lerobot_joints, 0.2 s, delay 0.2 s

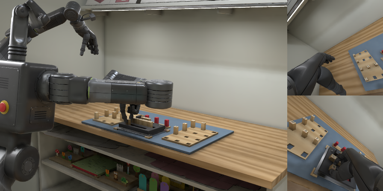R joints 95 67 -86 136 50 -87 85, 442 -256 61, 4 -1 -100, 96 -26 4, 4, tips 16 32 124, 16 58 125, 7 45 63, -10 42 56, -22 42 51. L joints 129 17 -77 85 82 -100 67, 514 17 345, 0 0 -100, -100 0 0, 96, tips 15 12 123, 21 -106 124, 4 -106 125, -13 -107 122, -28 -104 102. Torso joints 186. Base. Camera -835 -1013 466, 87 46 -19, 48 -88 2
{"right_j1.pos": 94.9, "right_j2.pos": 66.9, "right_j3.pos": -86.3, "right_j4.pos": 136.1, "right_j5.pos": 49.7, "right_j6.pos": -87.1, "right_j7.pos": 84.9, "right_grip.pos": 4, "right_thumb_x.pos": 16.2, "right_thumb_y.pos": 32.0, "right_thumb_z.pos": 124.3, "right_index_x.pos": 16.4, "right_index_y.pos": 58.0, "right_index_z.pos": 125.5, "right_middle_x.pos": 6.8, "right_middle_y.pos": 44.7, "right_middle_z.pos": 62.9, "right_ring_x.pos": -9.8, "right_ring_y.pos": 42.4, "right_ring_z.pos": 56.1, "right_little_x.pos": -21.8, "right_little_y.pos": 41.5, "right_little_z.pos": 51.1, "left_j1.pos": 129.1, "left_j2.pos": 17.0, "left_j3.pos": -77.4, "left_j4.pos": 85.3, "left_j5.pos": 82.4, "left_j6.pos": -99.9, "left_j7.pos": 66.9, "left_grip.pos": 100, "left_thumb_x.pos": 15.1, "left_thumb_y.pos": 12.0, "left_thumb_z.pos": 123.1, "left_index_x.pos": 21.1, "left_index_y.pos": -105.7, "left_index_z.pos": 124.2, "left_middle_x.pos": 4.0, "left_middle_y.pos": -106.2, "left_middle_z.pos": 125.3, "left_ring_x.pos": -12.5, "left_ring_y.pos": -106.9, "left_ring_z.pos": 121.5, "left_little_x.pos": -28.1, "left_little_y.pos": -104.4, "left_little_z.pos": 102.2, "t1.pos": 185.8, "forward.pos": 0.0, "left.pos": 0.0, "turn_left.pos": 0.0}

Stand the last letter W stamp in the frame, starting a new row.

{"right_j1.pos": 95.0, "right_j2.pos": 67.0, "right_j3.pos": -86.2, "right_j4.pos": 136.2, "right_j5.pos": 49.9, "right_j6.pos": -87.1, "right_j7.pos": 84.8, "right_grip.pos": 8, "right_thumb_x.pos": 16.2, "right_thumb_y.pos": 29.2, "right_thumb_z.pos": 124.4, "right_index_x.pos": 16.0, "right_index_y.pos": 60.8, "right_index_z.pos": 125.6, "right_middle_x.pos": 6.8, "right_middle_y.pos": 44.7, "right_middle_z.pos": 62.8, "right_ring_x.pos": -9.9, "right_ring_y.pos": 42.6, "right_ring_z.pos": 55.9, "right_little_x.pos": -21.2, "right_little_y.pos": 41.1, "right_little_z.pos": 51.6, "left_j1.pos": 129.1, "left_j2.pos": 17.0, "left_j3.pos": -77.4, "left_j4.pos": 85.3, "left_j5.pos": 82.4, "left_j6.pos": -99.9, "left_j7.pos": 66.9, "left_grip.pos": 100, "left_thumb_x.pos": 15.1, "left_thumb_y.pos": 12.0, "left_thumb_z.pos": 123.1, "left_index_x.pos": 21.1, "left_index_y.pos": -105.7, "left_index_z.pos": 124.2, "left_middle_x.pos": 4.0, "left_middle_y.pos": -106.2, "left_middle_z.pos": 125.3, "left_ring_x.pos": -12.5, "left_ring_y.pos": -106.9, "left_ring_z.pos": 121.5, "left_little_x.pos": -28.1, "left_little_y.pos": -104.4, "left_little_z.pos": 102.2, "t1.pos": 185.7, "forward.pos": 0.0, "left.pos": 0.0, "turn_left.pos": 0.0}
